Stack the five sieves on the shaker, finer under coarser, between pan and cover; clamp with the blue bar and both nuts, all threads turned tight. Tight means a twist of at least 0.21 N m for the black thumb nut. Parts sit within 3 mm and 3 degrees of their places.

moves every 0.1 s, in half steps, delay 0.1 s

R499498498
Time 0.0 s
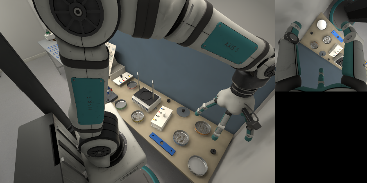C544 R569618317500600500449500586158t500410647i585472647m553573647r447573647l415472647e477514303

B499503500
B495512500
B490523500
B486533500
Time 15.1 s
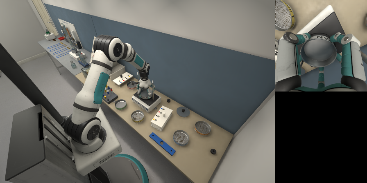C544 R499699444500600500573500568102t500440647i549484646m532543646r464552647l437478646e462566380

R501486497t500497500i503499500m502502500r498502500l497499500
R498480496t500493500i508497500m505507500r496505500l493498500
R494470492t500491500i514495500m508512500r494508500l491498500
R488462486t500490500i517494500m509514500r493509500l490498500
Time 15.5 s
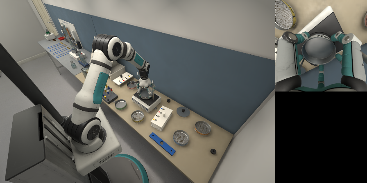C544 R499696444500600500573500568110t500436647i554483646m535547647r461554647l433477646e461565379

R472466472t500491500i515495500m508512500r494508500l491498500
R455472456r497504500l495499500
R438482440r499501500l499500500
R427488432r501499500
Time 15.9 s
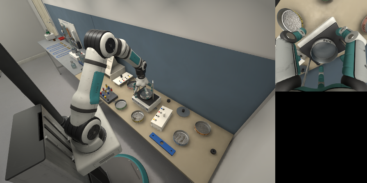C544 R492690437500600500573500568134t500426647i570477647m544560647r455562647l423475647e457558373

R421488433r501498500l502501500
R422486439l502501500
R424482451l503501500
R427480463l503501500
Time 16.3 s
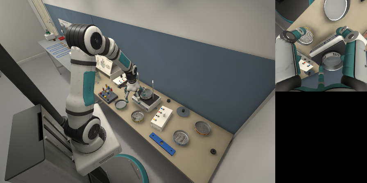C544 R475688424500600500573500568134t500425647i571477646m544560647r456561647l426476647e448549364

R431484479
R431490493
R432498508
R434508520
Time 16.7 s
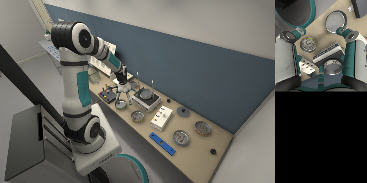C544 R460685421501600500573500568134t500425647i571477646m544560647r456561647l428476647e440545358

R441522530
R450536534
R462550540
R474560540
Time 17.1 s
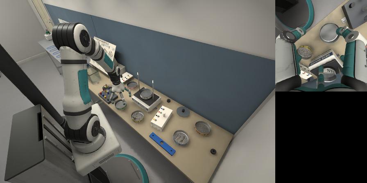C544 R448691428500600499573500568134t500425647i571477646m544560647r456561647l428476647e437547364

R483566533
R488566524
R493552513
R497532504
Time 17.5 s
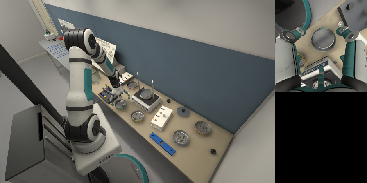C544 R444705435500600499573500568134t500425647i571477646m544560647r456561647l428476647e436556378

R500512500
R501504497
hold
hold
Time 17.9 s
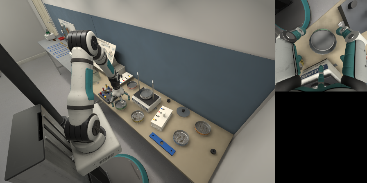C544 R445709435500600500573500568134t500425647i571477646m544560647r456561647l428476647e437559382

hold
R496512500t500503500i496501500m498498500r502498500l503501500
R493528504t500506500i493502500m496495500r504495500l507502500
R493544504t500509500i490503500m494492500r505492500l510503500
R495548503t500510500i489504500m493491500r506491500l511504500
